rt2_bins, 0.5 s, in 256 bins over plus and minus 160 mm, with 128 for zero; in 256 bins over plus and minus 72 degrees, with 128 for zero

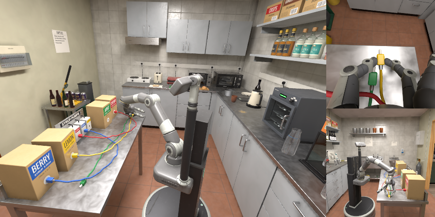R 703 -392 24, 11 -61 -78, -96 -27 9, 14, tips 0 -19 174, 30 126 156, 0 18 177, -30 127 155. Base. Camera -214 890 736, 37 -85 -37, -91 -41 4

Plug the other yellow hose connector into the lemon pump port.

0 122 126 156 126 129 136 254 128 128 128 128 128 128 128 128 128 128 128 128 128 128 128
